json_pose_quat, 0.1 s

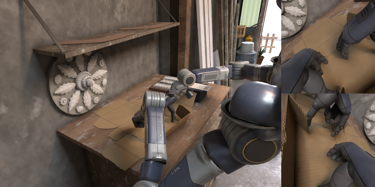R 496 -28 16, 0 1 -100, 58 82 1, 75, tips 15 0 124, 21 91 125, 4 88 124, -12 91 122, -28 93 108. L 489 83 41, -5 -22 -97, -98 18 1, 49, tips 14 -3 124, 15 -91 126, 6 -43 74, -10 -40 66, -21 -39 59. Base. Camera -6 631 559, 63 -65 -42, -73 -68 -6
{"right": {"position": [0.496, -0.028, 0.016], "rotation": [0.001, 0.302, 0.953, 0.004], "gripper": 0.075, "thumb": [0.015, 0.000, 0.124], "index": [0.021, 0.091, 0.125], "middle": [0.004, 0.088, 0.124], "ring": [-0.012, 0.091, 0.122], "little": [-0.028, 0.093, 0.108]}, "left": {"position": [0.489, 0.083, 0.041], "rotation": [0.089, 0.636, -0.763, 0.070], "gripper": 0.049, "thumb": [0.014, -0.003, 0.124], "index": [0.015, -0.091, 0.126], "middle": [0.006, -0.043, 0.074], "ring": [-0.010, -0.040, 0.066], "little": [-0.021, -0.039, 0.059]}, "base": [0.000, 0.000, 0.000]}

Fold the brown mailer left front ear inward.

{"right": {"position": [0.494, -0.032, -0.007], "rotation": [-0.001, 0.303, 0.953, 0.001], "gripper": 0.072, "thumb": [0.015, 0.004, 0.125], "index": [0.021, 0.092, 0.125], "middle": [0.004, 0.090, 0.125]}, "left": {"position": [0.482, 0.073, 0.037], "rotation": [0.080, 0.641, -0.761, 0.059], "thumb": [0.016, -0.003, 0.124], "index": [0.015, -0.092, 0.126], "middle": [0.006, -0.043, 0.075], "ring": [-0.010, -0.040, 0.067], "little": [-0.021, -0.039, 0.060]}}
